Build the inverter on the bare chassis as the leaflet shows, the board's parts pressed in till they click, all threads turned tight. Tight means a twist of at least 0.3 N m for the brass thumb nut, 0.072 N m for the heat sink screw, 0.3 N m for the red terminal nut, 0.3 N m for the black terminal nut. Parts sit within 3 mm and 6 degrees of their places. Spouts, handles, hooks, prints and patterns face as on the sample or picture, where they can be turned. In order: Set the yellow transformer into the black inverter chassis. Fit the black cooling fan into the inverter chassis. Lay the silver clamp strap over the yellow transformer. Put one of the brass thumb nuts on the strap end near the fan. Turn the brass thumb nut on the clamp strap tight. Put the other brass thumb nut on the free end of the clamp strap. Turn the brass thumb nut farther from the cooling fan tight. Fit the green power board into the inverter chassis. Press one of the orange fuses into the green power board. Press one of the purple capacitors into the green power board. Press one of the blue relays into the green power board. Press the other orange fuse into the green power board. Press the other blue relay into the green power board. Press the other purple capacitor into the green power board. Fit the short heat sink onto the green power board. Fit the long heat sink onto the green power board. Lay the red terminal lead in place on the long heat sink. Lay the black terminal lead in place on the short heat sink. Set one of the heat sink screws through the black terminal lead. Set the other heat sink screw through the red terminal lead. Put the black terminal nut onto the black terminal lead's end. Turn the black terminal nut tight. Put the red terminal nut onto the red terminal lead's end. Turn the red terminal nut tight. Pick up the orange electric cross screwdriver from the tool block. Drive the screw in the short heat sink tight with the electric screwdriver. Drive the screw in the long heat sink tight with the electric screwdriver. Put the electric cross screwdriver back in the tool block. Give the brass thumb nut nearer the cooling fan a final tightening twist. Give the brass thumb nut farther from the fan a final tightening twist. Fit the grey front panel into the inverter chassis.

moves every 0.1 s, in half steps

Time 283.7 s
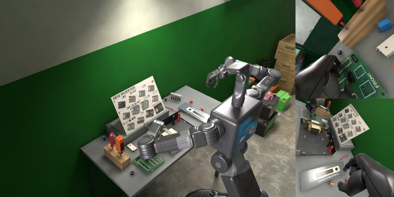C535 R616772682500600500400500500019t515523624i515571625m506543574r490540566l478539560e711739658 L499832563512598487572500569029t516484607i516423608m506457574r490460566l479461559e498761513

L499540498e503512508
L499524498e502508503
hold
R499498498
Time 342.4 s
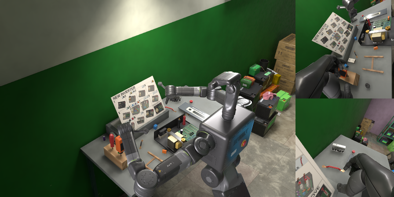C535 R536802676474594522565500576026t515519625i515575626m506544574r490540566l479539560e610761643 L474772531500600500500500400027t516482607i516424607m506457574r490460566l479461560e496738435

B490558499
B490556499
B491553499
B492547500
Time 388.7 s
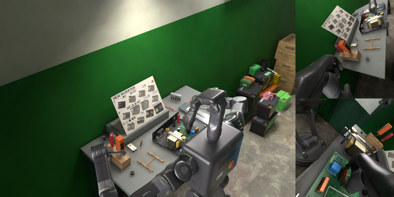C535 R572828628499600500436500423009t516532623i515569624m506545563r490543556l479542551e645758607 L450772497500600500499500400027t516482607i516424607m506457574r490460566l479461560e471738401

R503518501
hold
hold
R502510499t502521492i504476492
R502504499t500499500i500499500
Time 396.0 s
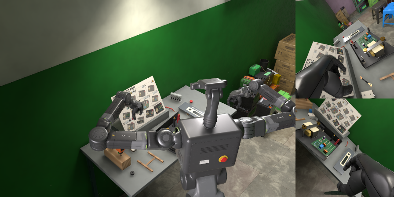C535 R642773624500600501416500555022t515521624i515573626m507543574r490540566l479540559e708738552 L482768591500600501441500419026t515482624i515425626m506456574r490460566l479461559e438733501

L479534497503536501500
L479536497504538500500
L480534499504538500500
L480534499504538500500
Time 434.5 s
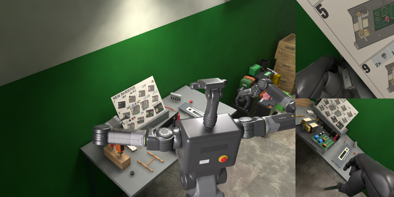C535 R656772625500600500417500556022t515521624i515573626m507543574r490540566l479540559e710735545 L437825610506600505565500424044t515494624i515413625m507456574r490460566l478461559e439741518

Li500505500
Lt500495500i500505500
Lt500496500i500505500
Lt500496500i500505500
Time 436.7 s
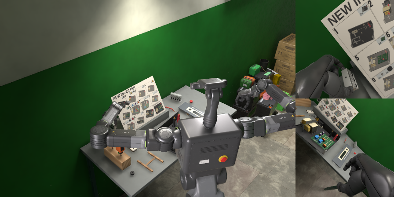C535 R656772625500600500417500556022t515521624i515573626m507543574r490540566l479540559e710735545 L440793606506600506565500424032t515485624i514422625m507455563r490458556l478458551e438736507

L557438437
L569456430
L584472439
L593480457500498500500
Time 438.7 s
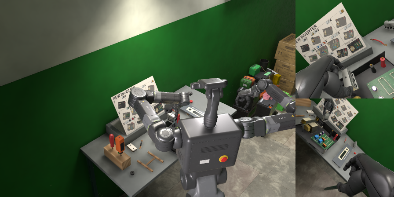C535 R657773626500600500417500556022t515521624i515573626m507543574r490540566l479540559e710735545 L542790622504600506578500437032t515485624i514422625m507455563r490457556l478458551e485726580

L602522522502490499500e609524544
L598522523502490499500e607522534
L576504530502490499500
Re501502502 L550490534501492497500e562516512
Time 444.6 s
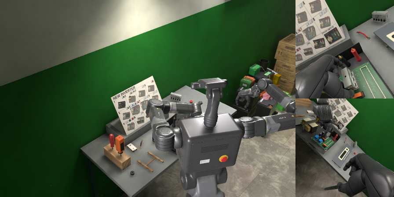C535 R657772626500600500417500556022t515521624i515573626m507543574r490540566l479540559e710735545 L562819633507599508582499443046t515494624i514411626m507456569r490459560l478460554e508750587

R494498499t500501500i500499500 L499494498t500499500i500504500m500500505r500503504
R478498495 L499474498t500498500m500501504r500502503l501501504
R457498489 L492454495500502500500r500501503l500500502
R434498486 L473444484500514500500m500500502l500500502
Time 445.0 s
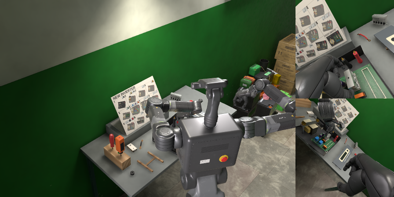C535 R651773625500600500417500556021t515522624i515572626m507543574r490540566l479540559e709736547 L561813633507599508581499441042t515493624i514415625m507457573r490461564l479461559e507748587

R418496484500498500500 L451444472501524502500r500500502e430454488
R414496481 L435450466499532503500r500499502e415452479
R425496484 L430462464499536503500e408460468
R445498488 L431466463499538503500e405466459
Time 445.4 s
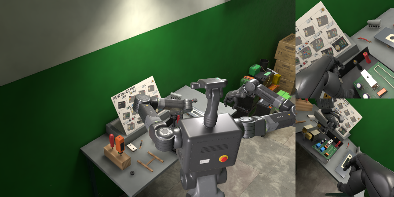C535 R634772622500600500417500555021t515522624i515572626m507543574r490540566l479540559e707739554 L547803626507600507564501423042t515492624i514415625m507456575r490460566l479461560e489738583

R463498490 L436466463499538503500
R480498494 L437468462499536503500
L436468463499536503500
L436468463499538503500e419468429
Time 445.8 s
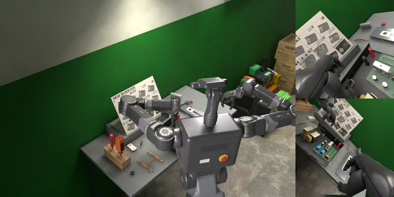C535 R631772621500600500417500556021t515522624i515572626m507543574r490540566l479540559e706740557 L534797618506600505541502409042t515492624i514415625m507456575r490460566l479461560e469733571

L437468464499538503500e420470420
L437468464499536503500
L435466466499536503500
R499500498 L435470466499538503500
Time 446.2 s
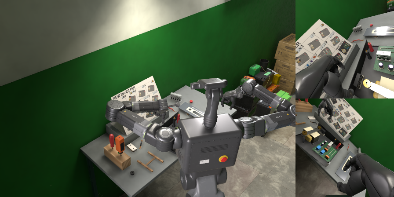C535 R631772621500600500417500555021t515522624i515572626m507543574r490540566l479540559e706741557 L520790611505600503514502401042t515492624i514415625m507456575r490460566l479461560e453728552

L437470464499538503500
L437468464499538503500
L435468466499538503500
L435468466499538503500
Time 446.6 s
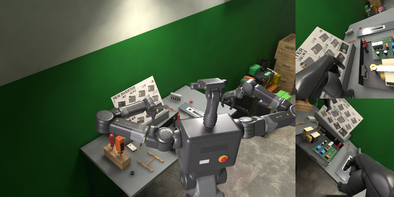C535 R631772621500600500417500555021t515522624i515572626m507543574r490540566l479540559e706741557 L507784603504600501486502401042t515492624i514415625m507456575r490460566l479461560e442729529

L434468464498536504500
L434468464499536506500
L435468466500538504500
L439470468499536503500
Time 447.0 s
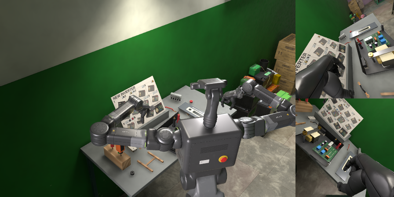C535 R631772621500600500417500555021t515522624i515572626m507543574r490540566l479540559e706741557 L493777596502600501460501408042t515492624i514415625m507456575r490460566l479461560e438733510

L443472470499532503500
L453478475499526503500
L466484481498520501500
L482492490
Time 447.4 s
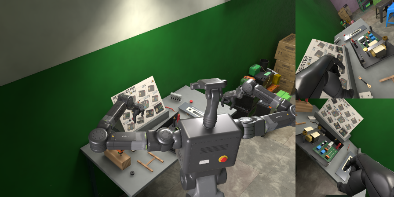C535 R631772621500600500417500555021t515522624i515572626m507543574r490540566l479540559e706741557 L484772591501600500445501416042t515492624i514415625m507456575r490460566l479461560e438735501

L493498497500504500500
hold
hold
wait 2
L499500503
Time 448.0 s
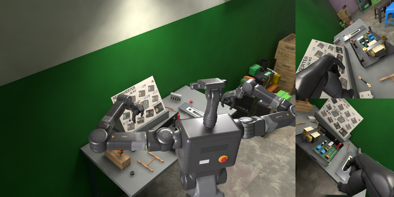C535 R631772621500600500417500555021t515522624i515572626m507543574r490540566l479540559e706741557 L483772590501600500444501417042t515492624i514415625m507456575r490460566l479461560e438736501

L500500504
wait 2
L500500500
hold
B501498503
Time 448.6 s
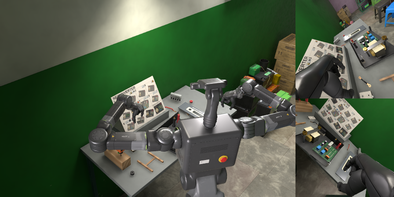C535 R631772621500600500417500555021t515522624i515572626m507543574r490540566l479540559e706741557 L483773591501600500444501417042t515492624i514415625m507456575r490460566l479461560e438736501

B505491513
B511482527
B517473540
B521466551
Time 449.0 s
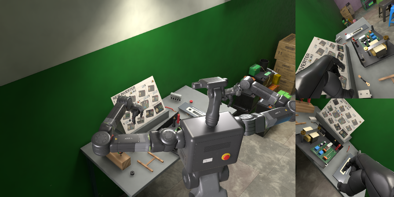C535 R628772627500600501414500551021t515522624i515572626m507543574r490540566l479540559e709741572 L483773589501600501449501414042t515492624i514415625m507456575r490460566l479461560e445735497

L505498508498500501500 B526460561
B529456568
B531453572
B531453573
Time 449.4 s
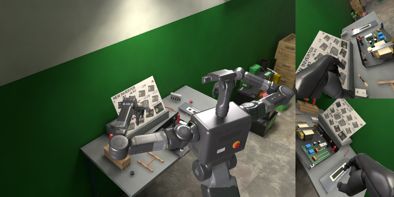C535 R622772651500600500406500534021t515522624i515572626m507543574r490540566l479540559e710741614 L486772587500600500466500406042t515492624i514415625m507456575r490460566l479461560e467735488

B531453572
B529456567
B526461561
B522467551
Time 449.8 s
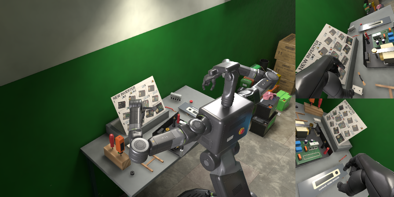C535 R608772676500600500401500513021t515522624i515572626m507543574r490540566l479540559e703741657 L489772584500600500487500401042t515492624i514415625m507456575r490460566l479461560e491736483

L494502494500500500500 B517474540
B510483527
B504492513
hold
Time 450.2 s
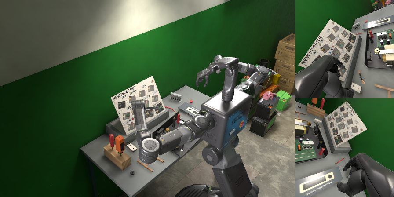C535 R598773688500600499400500502021t515522624i515572626m507543574r490540566l479540559e696741675 L490773583500600500498500400042t515492624i514415625m507456575r490460566l479461560e501736482

hold
hold
hold
hold
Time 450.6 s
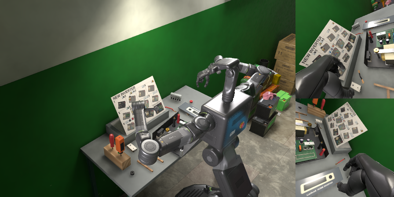C535 R599772686500600500400500502021t515522624i515572626m507543574r490540566l479540559e697741674 L490773582500600500498500400042t515492624i514415625m507456575r490460566l479461560e501735483

R497480507500502500500
R494462509500508500500
R485480517500518500500
R475514528500530500500
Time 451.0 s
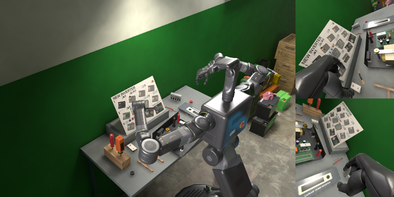C535 R597768689500600500400500509021t515522624i515572626m507543574r490540566l479540559e694741676 L491773582500600500498500400042t515492624i514415625m507456575r490460566l479461560e501735483

R469532534500536500500
R469532534500538500500
R471530533500538500500
R474530533500538500500
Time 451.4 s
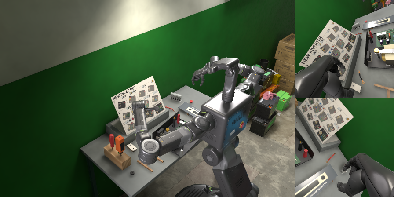C535 R591775696500600499406500535021t515522624i515572626m507543574r490540566l479540559e689745679 L490773582500600500498500400042t515492624i514415625m507456575r490460566l479461560e501735483

R473530532503538501500
R473528529503538501500
R473528529500538500500
R474528531500538500500
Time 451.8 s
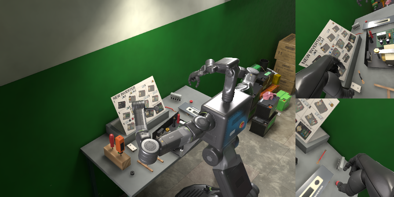C535 R585781702500600500420500560021t515522624i515572626m507543574r490540566l479540559e682749683 L490773582500600500498500400042t515492624i514415625m507456575r490460566l479461560e501735483

R476528530502538499500
R476526530502538499500
R476526530500536500500
R477526527500536500500
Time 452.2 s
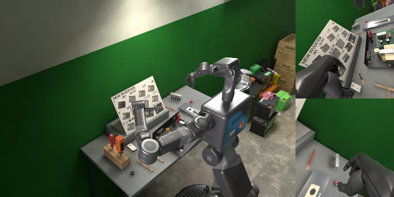C535 R580787709500600500440500580021t515522624i515572626m507543574r490540566l479540559e673753686 L490773582500600500498500400042t515492624i514415625m507456575r490460566l479461560e501735483

R477526527500538500500e453514511
R478526528502538499500
R476526530502538499500
R475528528500538500500
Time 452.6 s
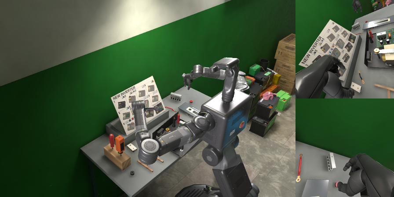C535 R575793715500600500465501594021t515522624i515572626m507543574r490540566l479540559e662757688 L490773582500600500498500400042t515492624i514415625m507456575r490460566l479461560e501735483

R476526530500536500500
R478526528502536499500
R476526530503538501500
R476528530501538502500
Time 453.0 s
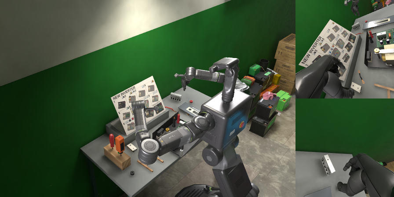C535 R570799721500600499488501599021t515522624i515572626m507543574r490540566l479540559e650761688 L490773582500600500498500400042t515492624i514415625m507456575r490460566l479461560e501735483

R476528530500536500500
R474528531502536499500
R473528532502538499500
R474530531500536500500
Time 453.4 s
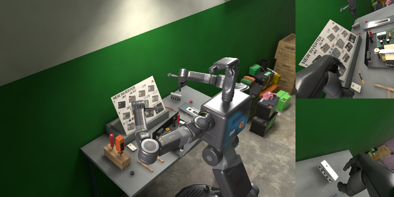C535 R563806729500600500520500598021t515522624i515572626m507543574r490540566l479540559e635764686 L490773582500600500498500400042t515492624i514415625m507456575r490460566l479461560e501735483

R474528531501534502500e435500487
R478526528501532502500
R484524522502524499500
R491522515502516499500
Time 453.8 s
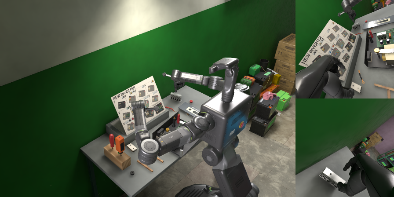C535 R558812734500600499540501591021t515522624i515572626m507543574r490540566l479540559e622765683 L490773582500600500498500400042t515492624i514415625m507456575r490460566l479461560e501736483

R497512507
R501502502501502502500
hold
hold
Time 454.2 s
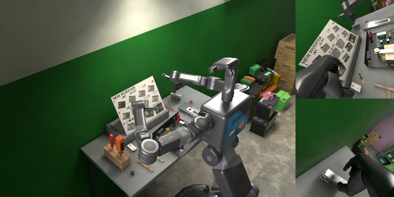C535 R557814736500600500545500589021t515522624i515572626m507543574r490540566l479540559e620765682 L490773582500600500498500400042t515492624i514415625m507456575r490460566l479461560e501736483

hold
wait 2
R504496500
hold
R504498500
